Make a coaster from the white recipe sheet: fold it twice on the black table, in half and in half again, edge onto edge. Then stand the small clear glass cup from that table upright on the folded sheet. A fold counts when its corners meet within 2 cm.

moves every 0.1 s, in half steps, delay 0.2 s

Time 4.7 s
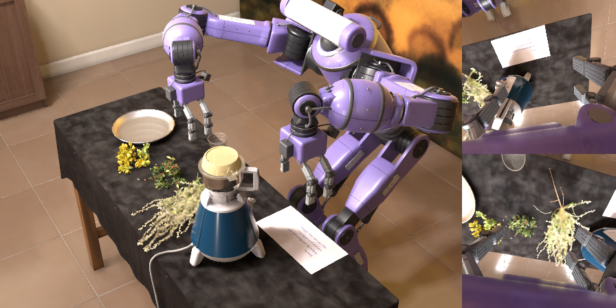C535 R462760655500600500553500415128e463710739 L539746562500600500553500415128e620703576

hold
L503512507
L506530517
L510552530
L513570540500498500496
L515578544
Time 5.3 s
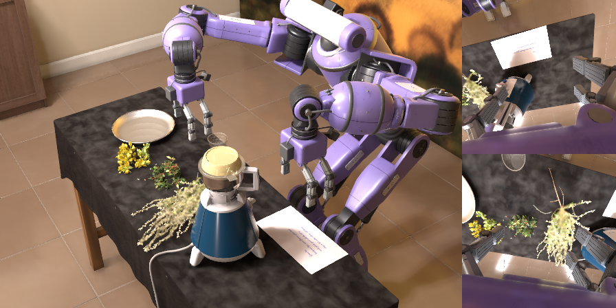C535 R462760655500600500553500415128e463710739 L540750565500600500553500415128e622704576

L514580546
L514580546502498501500
L515580544502498501496
L517580545
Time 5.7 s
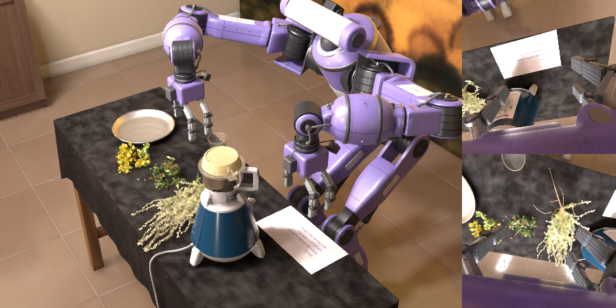C535 R462760655500600500553500415128e463710739 L543768575500600499554499416124e627707577

L515580544500498500500
L508582537
L499586525
L494582510
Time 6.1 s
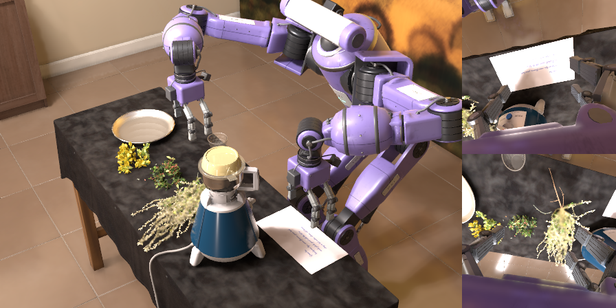C535 R462759655500600500553500415128e463710739 L547786584500600499555499417120e629710577

L488568497e470500491
L488550493e472500492
L488532493
L495520497
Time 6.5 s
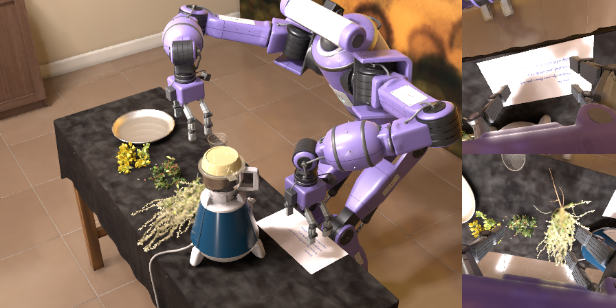C535 R462759655500600500553500415128e463710739 L545803586500600500555500417120e623711575

L498508499
hold
hold
hold
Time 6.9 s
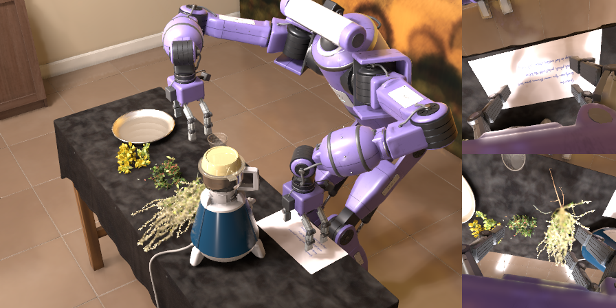C535 R462760655500600500553500415128e463710739 L544807586500600500555500417120e620712574

L498510499
L497524501
L499524502
L500512500
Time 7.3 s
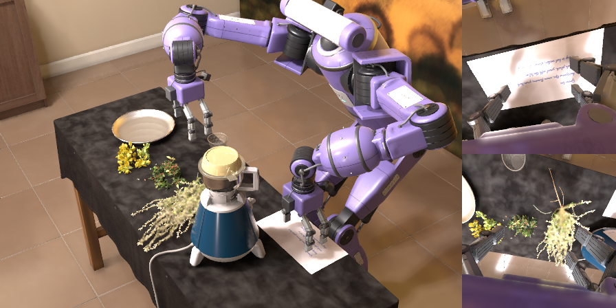C535 R462760655500600500553500415128e463710739 L543808586500600500555500417120e620712574

L500504500
hold
L500504500
L500504500
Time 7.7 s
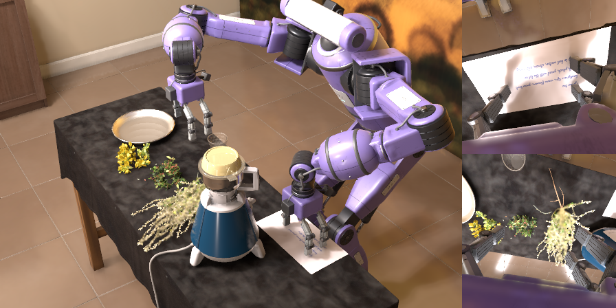C535 R462760655500600500553500415128e463710739 L543811586500600500555500417120e618713573

L500504500
L500504500500500500491
hold
hold
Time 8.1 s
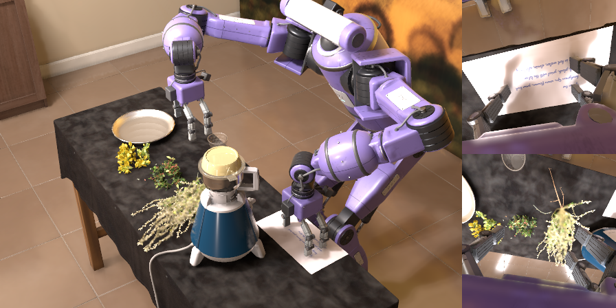C535 R462760655500600500553500415128e463710739 L543812586500600500555500417120e618713573

L500502500
L500506500
hold
L503510499500500500490
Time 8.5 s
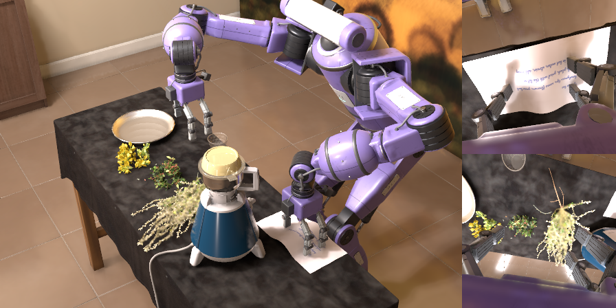C535 R462759655500600500553500415128e463710739 L543811586500600500555500416113e618713573

L503508499
L502506501500500500490
L502506501501500498490
L503506499500500500490
